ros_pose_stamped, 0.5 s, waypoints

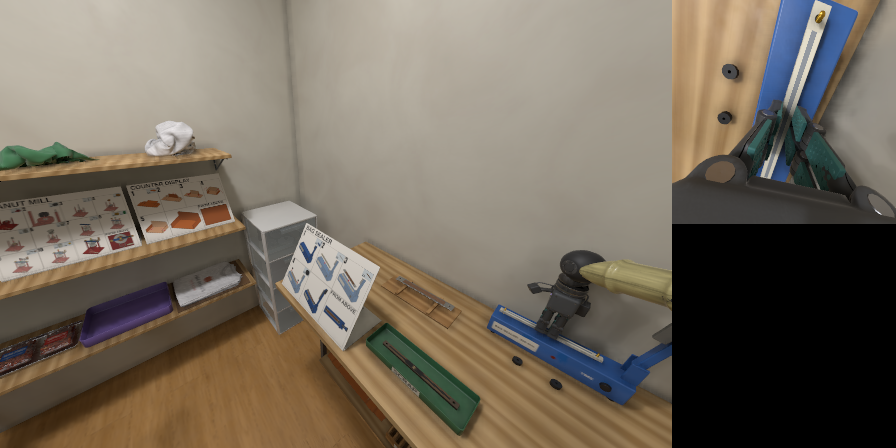R 878 -283 99, 0 0 -100, 95 -32 0, 15. Camera 130 45 687, 78 45 -43, 50 -87 0
pose: {position: {x: 0.8780, y: -0.2828, z: 0.0986}, orientation: {x: 0.813, y: 0.582, z: -0.002, w: 0.001}}
gripper: {position: 0.0154}

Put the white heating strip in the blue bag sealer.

pose: {position: {x: 0.8778, y: -0.2826, z: 0.0913}, orientation: {x: 0.813, y: 0.582, z: -0.002, w: 0.002}}
gripper: {position: 0.0087}
